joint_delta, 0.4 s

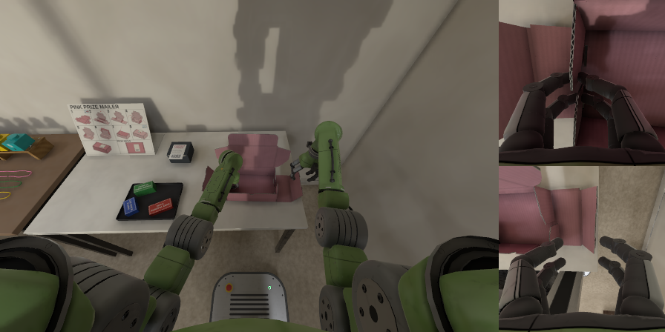R joints 9 -5 83 27 57 -134 135, 538 -237 155, 1 12 -99, -4 -99 -12, 54, tips 18 -35 147, 18 35 147, -18 35 146, -18 -36 146. L joints -16 -3 67 26 20 -98 135, 566 106 29, 17 13 -98, -1 -99 -14, 0, tips 18 -1 143, 18 -15 143, -18 -9 141, -18 5 140. Torso joints 700. Base. Head 0 52. Camera 105 0 780, 62 0 -79, 0 -100 0

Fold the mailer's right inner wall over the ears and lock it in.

R630597340476510581313501t500501500i500500500m500500501r500500500 L503502488496499510495500t499495498i500512496m500512495r500492497 T499 B500500500
